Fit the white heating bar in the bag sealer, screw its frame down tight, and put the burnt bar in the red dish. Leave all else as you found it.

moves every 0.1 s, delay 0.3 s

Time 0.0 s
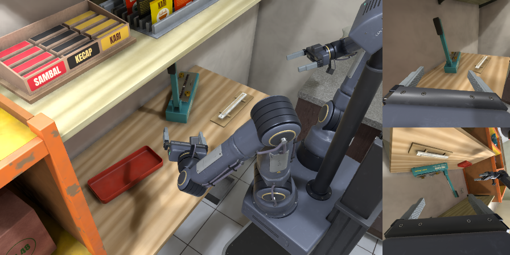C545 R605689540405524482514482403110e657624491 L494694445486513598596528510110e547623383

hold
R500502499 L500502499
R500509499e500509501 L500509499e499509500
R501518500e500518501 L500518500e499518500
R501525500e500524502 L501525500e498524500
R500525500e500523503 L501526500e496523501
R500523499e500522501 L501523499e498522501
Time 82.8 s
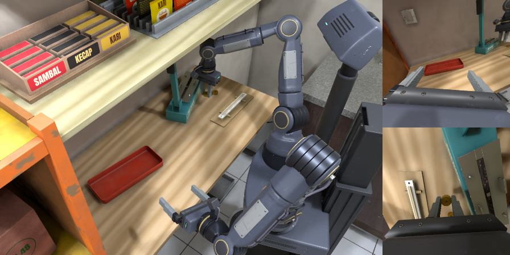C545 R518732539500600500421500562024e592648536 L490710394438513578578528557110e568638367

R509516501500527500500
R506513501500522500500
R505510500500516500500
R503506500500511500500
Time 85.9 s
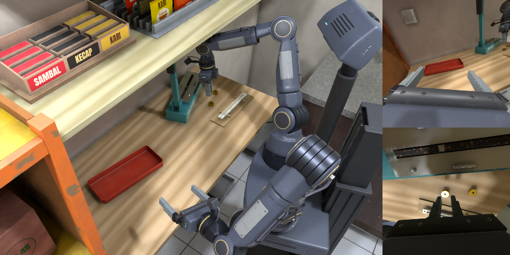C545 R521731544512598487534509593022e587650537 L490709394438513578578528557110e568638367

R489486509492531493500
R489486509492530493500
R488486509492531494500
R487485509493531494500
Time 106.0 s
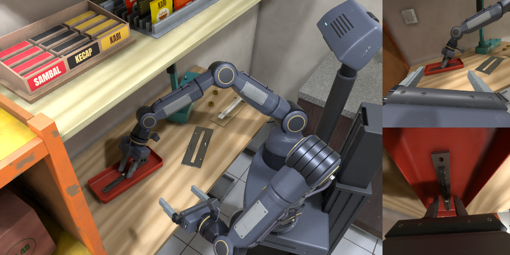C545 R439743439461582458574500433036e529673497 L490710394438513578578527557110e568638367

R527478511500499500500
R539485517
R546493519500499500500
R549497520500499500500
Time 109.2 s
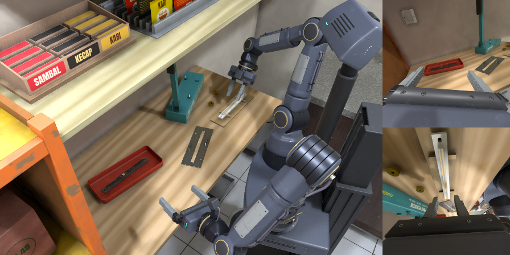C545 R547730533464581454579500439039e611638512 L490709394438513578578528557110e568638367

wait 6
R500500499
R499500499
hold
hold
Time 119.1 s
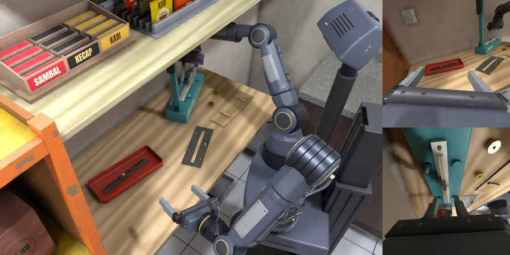C545 R497722552484582444596500473032e572660544 L490709394438513578578528557110e568638367

R514508451
R513512452
R513513452
R514512452
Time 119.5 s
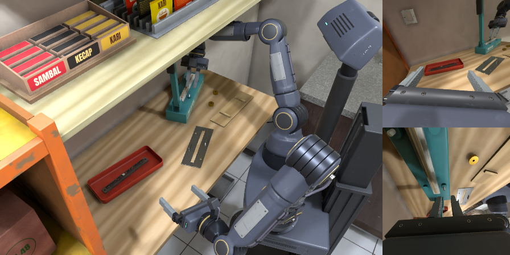C545 R501719535484582445596500473022e580651537 L490709394438513578578528557110e568638367

R514512452
R514512452
R513512453501500500500
R513511453
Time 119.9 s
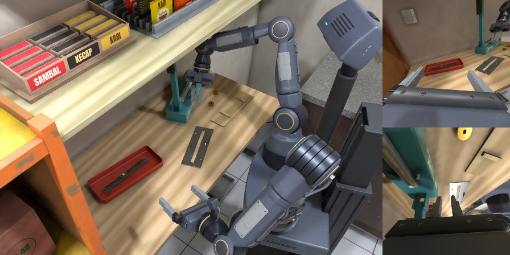C545 R506725515484582445596500473022e586646531 L490710394438513578578527557110e568638367

R513511455
R512509460
R510507467
R507505476
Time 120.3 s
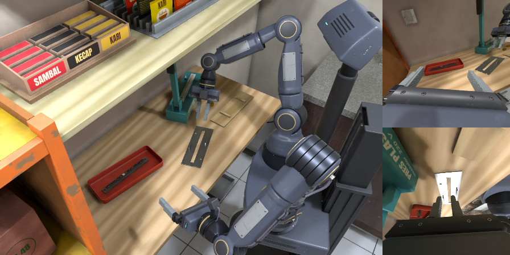C545 R512730495484582445596500473022e589643527 L490710394438513578578527557110e568638367

R505503484
R504501491
R502500497
hold
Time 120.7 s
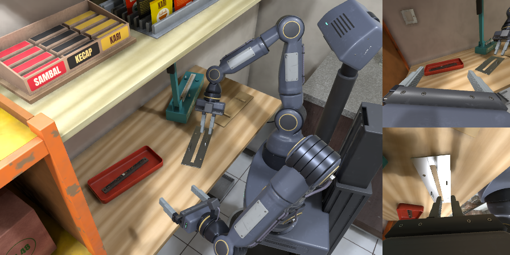C545 R516734481484582446596500472022e589643525 L490710394438513578578527557110e568638367

hold
hold
hold
hold
hold
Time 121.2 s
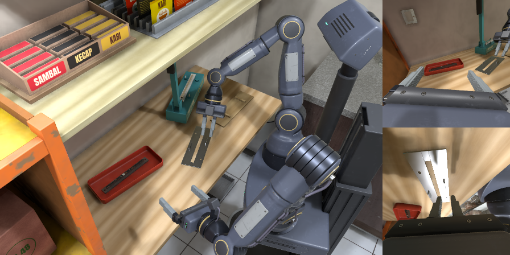C545 R516734479484582445596500473022e589642525 L490710394438513578578527557110e568638367

hold
hold
R501500501
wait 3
R500507500
R500515500
R501520500
R501520500
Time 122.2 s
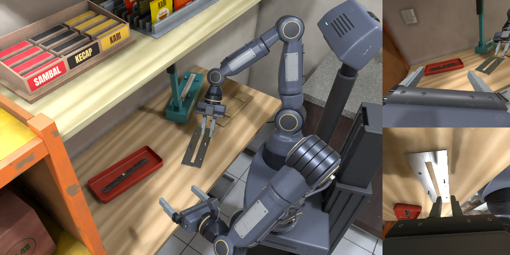C545 R516734479484582445596500473022e589642525 L490710394438513578578527557110e568638367

R501516500
R501511501
R501505501
hold
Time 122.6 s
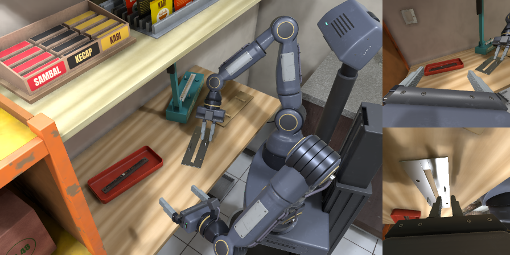C545 R516741479484582445596500473022e584644527 L490710394438513578578527557110e568638367

hold
R501499500500501500478
hold
hold
hold
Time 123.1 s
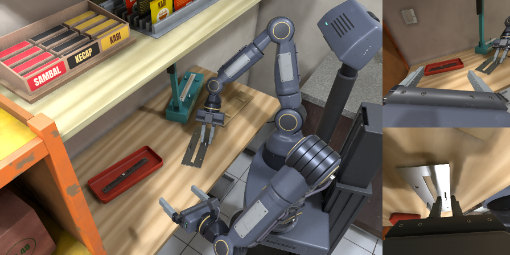C545 R516745479484582445596500473022e582645528 L490710394438513578578527557110e568638367

hold
hold
hold
hold
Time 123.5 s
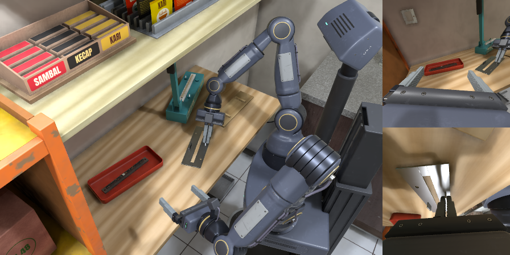C545 R516744479484582445596500472003e582645528 L490710394438513578578527557110e568638367

R501492500
R501484500
R500474501
R501469506
R501472522499500501500
R502479539
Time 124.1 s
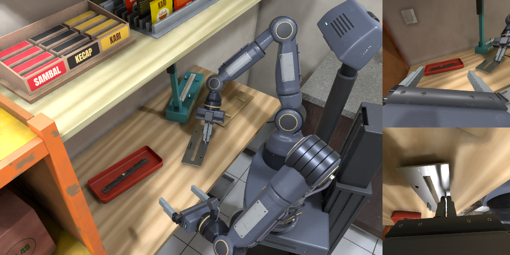C545 R516741479485582446596499472003e584644527 L490710394438513578578527557110e568638367

R505484548
R508486549
R510487548
R511487549
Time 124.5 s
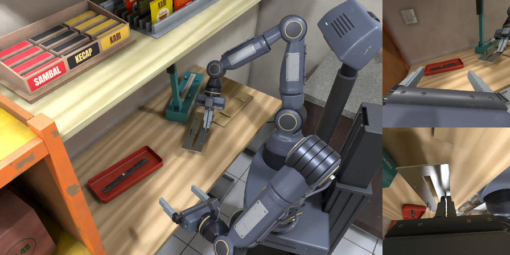C545 R516731490484582445596500472003e592642525 L490710394438513578578527557110e568638367

R511487548
R510487549
R510487548
R510487549
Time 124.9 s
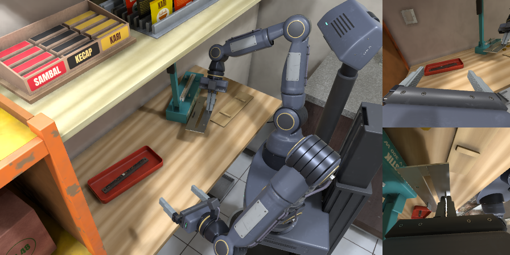C545 R520725511484582445596500472003e597642525 L490710394438513578578527557110e568638367

R507489548e495507513
R502491548
R492495546
R482499541
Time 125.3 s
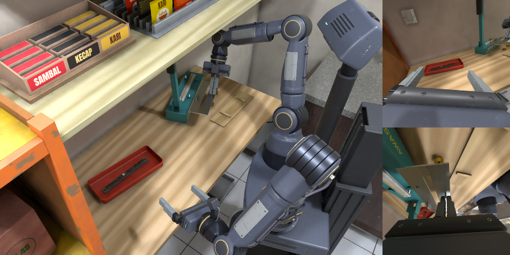C545 R524720531484582445596500472003e596643526 L490709394438513578578528557110e568638367

R476503529
R476505520
R481504511
R488502506
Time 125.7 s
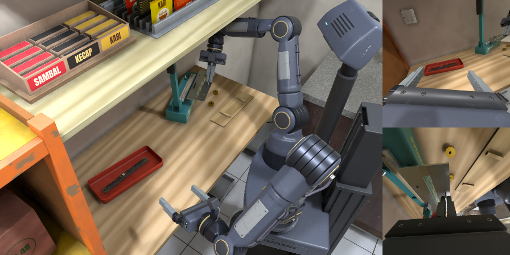C545 R519719549484582445596499472003e590648535 L490709394438513578578528557110e568638367

R494500502
hold
hold
hold
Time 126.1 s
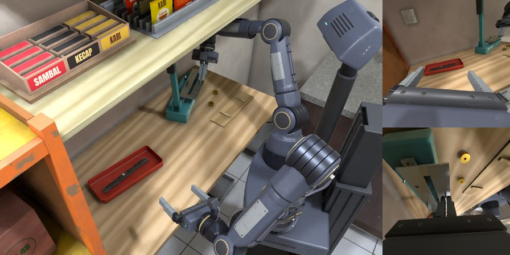C545 R512721554484582445596500472003e582653540 L490709394438513578578528557110e568638367

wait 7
R501498499
hold
hold
hold
R496499501
R491500503
R487501504
R487501504
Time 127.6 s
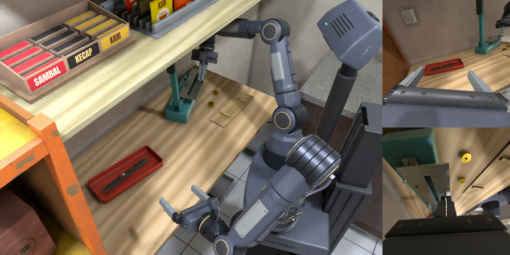C545 R512721554484582445596500472003e582653540 L490709394438513578578528557110e568638367

R489500504
R493500503
R497499501
R499499500500499501500
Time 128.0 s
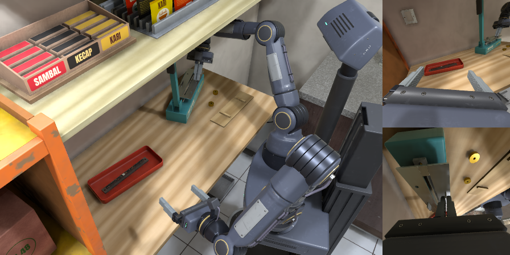C545 R506722556484582445596500472003e578656542 L490710394438513578578528557110e568638367

hold
hold
hold
R501500499
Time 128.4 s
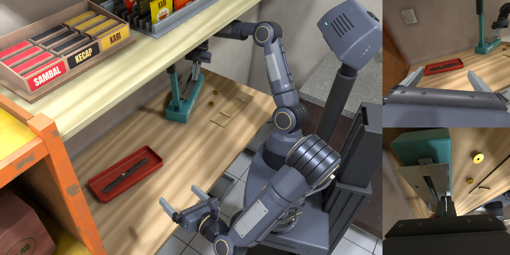C545 R504723556484582445596500473003e576658543 L490709394438513578578528557110e568638367

R501503499
R501504500
R501505500
R501504500
R501504499
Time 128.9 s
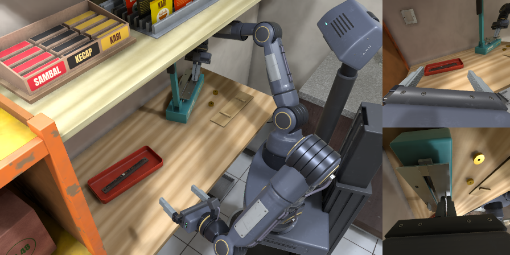C545 R504724556484582445596500473003e576658543 L490709394438513578578528557110e568638367

R501504499
R501505499
R501503500
R501502500
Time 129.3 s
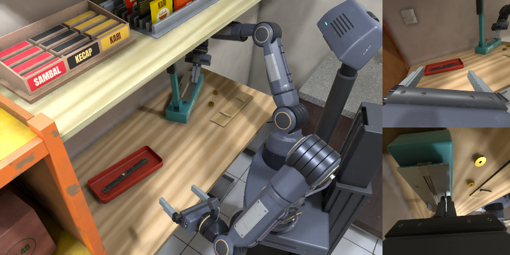C545 R504726556484582445596500473003e575658544 L490709394438513578578528557110e568638367

R501501500499500500500
R501498500
hold
hold
hold
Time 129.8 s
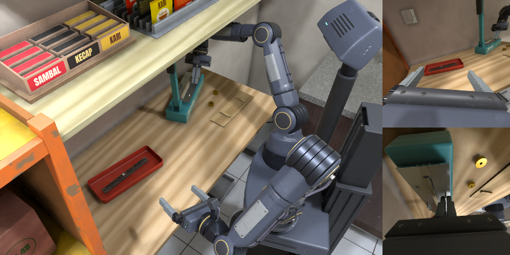C545 R505727556484582445596500473003e575659544 L490710394438513578578528557110e568638367

hold
hold
R501500499500500500519
hold
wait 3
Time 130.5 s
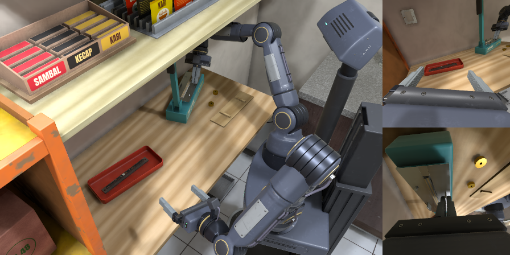C545 R505727556484582445596500473003e575659544 L490709394438513578578528557110e568638367

hold
hold
hold
R501491500
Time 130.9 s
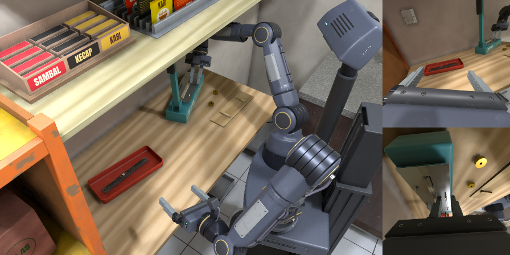C545 R505728556485582445596500473022e575659544 L490710394438513578578528557110e568638367

R501483500500500500520
R501479499501496500500
R502482498503490500500
R505487497506481500500
R509492495507474502500
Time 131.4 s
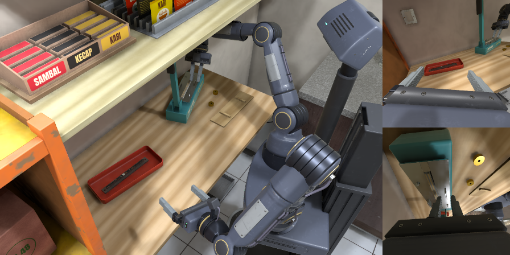C545 R505723556485582445596500473022e575658544 L490709394438513578578528557110e568638367

R512499492508470504500
R515505489508470505500
R516508487508469506500
R516509487508469507500
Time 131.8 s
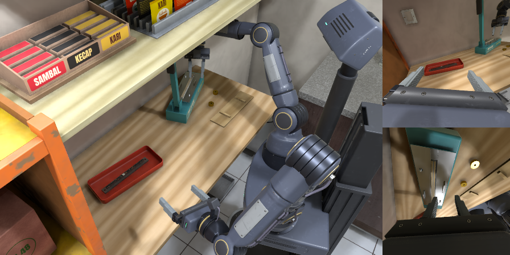C545 R507719555499586449600503502042e573658542 L490710394438513578578528557110e568638367

R515509488508469507500
R515509489508469506500
R514508489508469506500
R514508489508470507500
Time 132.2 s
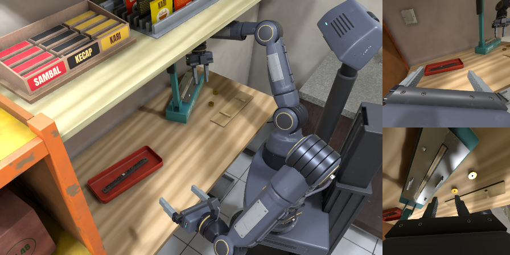C545 R513723550510592462589509545042e576654539 L490709394438513578578528557110e568638367

R514508489508469507500
R513509489508470506500
R511509489507469506500
R510510490506469507500
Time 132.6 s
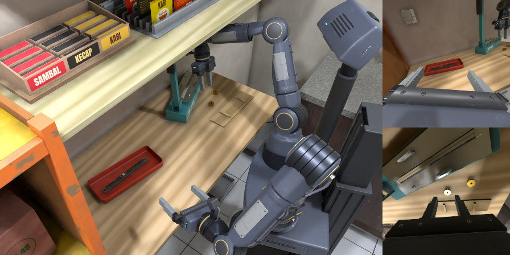C545 R519726546515597479560509580042e581650535 L490710394438513578578528557110e568638367

R508511493505471508500
R506513494504471508500
R504512496502475507500
R502511498501479506500
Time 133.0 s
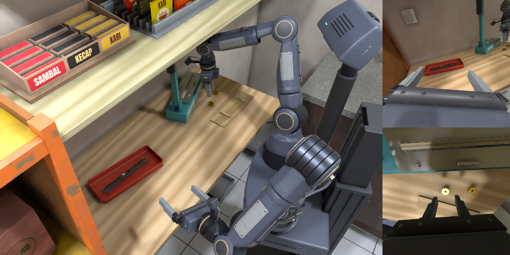C545 R523731542511599495518503598042e588646531 L490710394438513578578527557110e568638367

R501508499501485505500
R500506500500490503500
hold
hold
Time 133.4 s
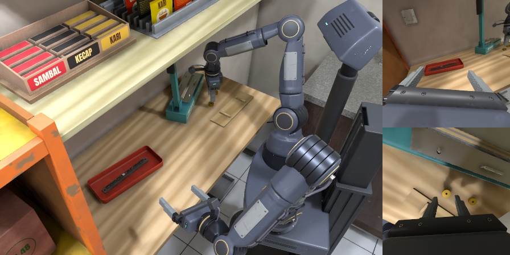C545 R524736540502600500484500599042e592644529 L490710394438513578578528557110e568638367

hold
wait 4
R501506499500500501494
R501513499
R501518500
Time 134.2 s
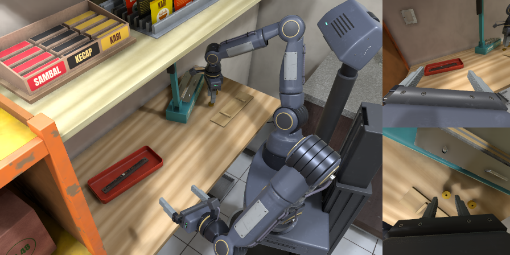C545 R524737540500600500478500598042e593644529 L490710394438513578578528557110e568638367

R501517500
R501514500
R501509500
R501504500
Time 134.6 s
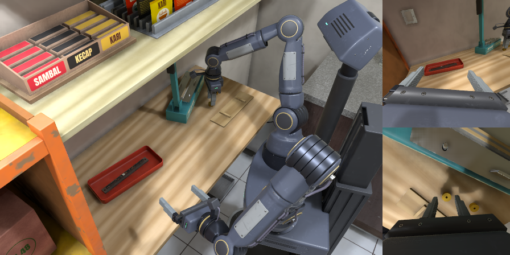C545 R524742540500600500478500598036e592645530 L490710394438513578578528557110e568638367

hold
hold
R500499500500500500479
hold
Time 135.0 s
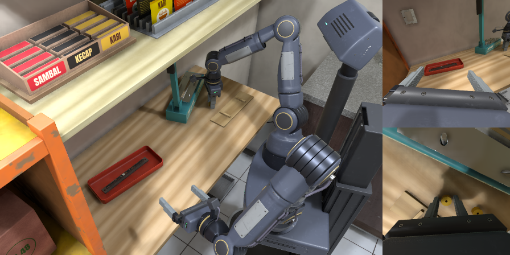C545 R524746540500600500478500598036e590646531 L490710394438513578578528557110e568638367

hold
hold
hold
hold
R501492499500499500500
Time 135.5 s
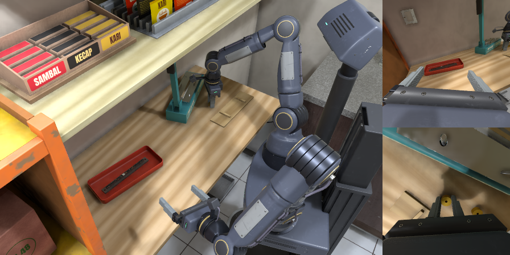C545 R524746540500600500478500598024e590646531 L490710394438513578578528557110e568638367

R501485499500497500500
R499481499500489500500
R496480499500481500500
R495479499500474500500
R493477499500471500500e504500502
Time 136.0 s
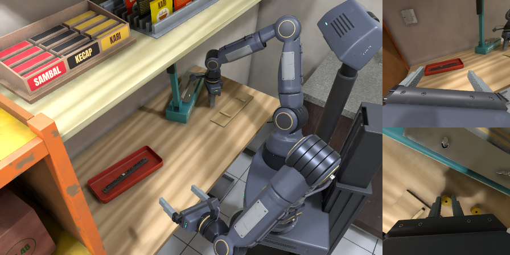C545 R524743540500600500476500597024e591645530 L490710394438513578578528557110e568638367

R491477498501468500500
R490479498501469500500
R487481497500468500500
R484482497500469500500
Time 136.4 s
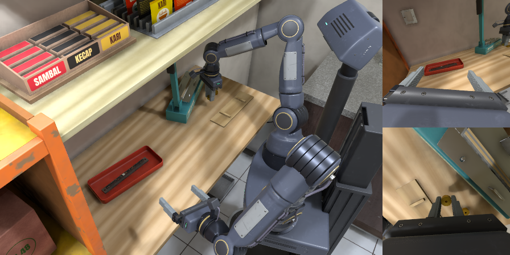C545 R521735540500600500445500583024e592645530 L490709394438513578578528557110e568638367

R482483496500468500500
R482484496500468500500
R481484496500468500500
R481485496500468500500
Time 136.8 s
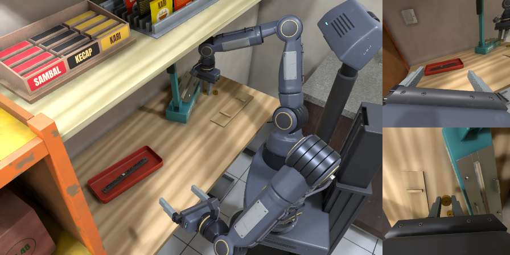C545 R516727539500600500414500551024e590646531 L490710394438513578578527557110e568638367

R482487496500469500500
R483490496500470501500
R484496497500474501500
R487500497500479500500
